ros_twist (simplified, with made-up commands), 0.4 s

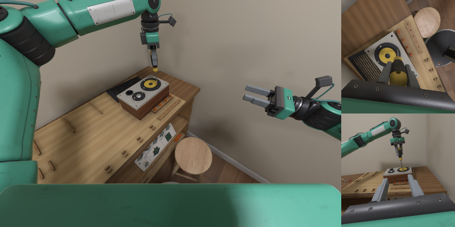R 448 -283 268, 50 87 0, 87 -50 0, 48. L 673 75 278, 0 0 -100, -98 -19 0, 33. Base. Head 0 50. Camera 130 -2 538, 63 0 -77, 0 -100 0

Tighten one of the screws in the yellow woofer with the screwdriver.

right_twist: {linear: {x: 0.000, y: 0.000, z: 0.000}, angular: {x: 0.00, y: 0.00, z: 0.00}}
right_gripper: {position: 0.048}
left_twist: {linear: {x: 0.002, y: 0.004, z: 0.000}, angular: {x: -0.01, y: -0.01, z: -2.09}}
left_gripper: {position: 0.000}
cmd_vel: {linear: {x: 0.000, y: 0.000}, angular: {z: 0.000}}
head: {pan: 0.00, tilt: 0.00}
